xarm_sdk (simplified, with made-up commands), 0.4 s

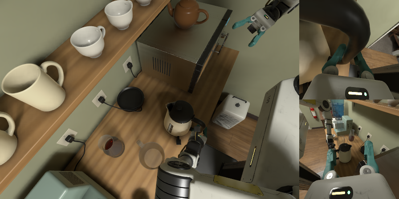R 312 -291 470, 41 89 -19, 89 -34 32, 72. L 275 -38 105, -1 -92 -40, -100 -1 5, 15. Camera 354 248 837, 29 -36 -89, -86 -51 -7
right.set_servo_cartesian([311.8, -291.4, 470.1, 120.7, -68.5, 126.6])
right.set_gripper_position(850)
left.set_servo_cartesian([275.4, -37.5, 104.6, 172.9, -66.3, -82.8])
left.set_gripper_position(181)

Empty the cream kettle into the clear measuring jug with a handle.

right.set_servo_cartesian([312.0, -291.4, 470.1, 120.6, -68.4, 126.7])
left.set_servo_cartesian([275.3, -37.1, 115.8, 178.0, -66.5, -87.4])
left.set_gripper_position(3)
